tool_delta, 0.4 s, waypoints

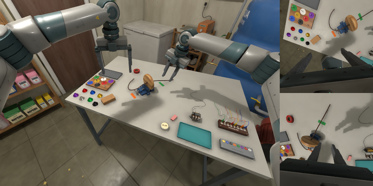R 177 441 618, -21 97 12, 71 23 -66, 45. L -121 337 530, 0 100 0, 99 0 12, 128. Camera 609, 0 69 73, 100 0 0

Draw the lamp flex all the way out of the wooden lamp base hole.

R533422552510503533500 L500500500500500500500
